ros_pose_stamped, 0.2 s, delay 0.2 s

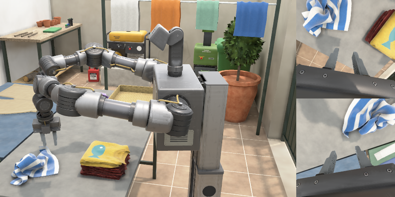R 697 -241 219, 14 0 -99, 33 94 5, 50. L 601 23 208, -2 -11 -99, -99 -14 4, 36. Base. Camera 215 1282 923, -4 -93 -37, -100 3 1
right_pose: {position: {x: 0.6969, y: -0.2407, z: 0.2186}, orientation: {x: 0.172, y: 0.982, z: 0.014, w: 0.071}}
right_gripper: {position: 0.0499}
left_pose: {position: {x: 0.6007, y: 0.0229, z: 0.2076}, orientation: {x: 0.754, y: -0.655, z: 0.026, w: 0.048}}
left_gripper: {position: 0.0363}
base: {forward: 0.0000, left: 0.0000, turn_left: 0.000}

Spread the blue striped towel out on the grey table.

right_pose: {position: {x: 0.6963, y: -0.2409, z: 0.1792}, orientation: {x: 0.171, y: 0.982, z: 0.015, w: 0.072}}
left_pose: {position: {x: 0.6001, y: 0.0225, z: 0.1680}, orientation: {x: 0.754, y: -0.655, z: 0.026, w: 0.047}}
base: {forward: 0.0001, left: 0.0000, turn_left: 0.000}
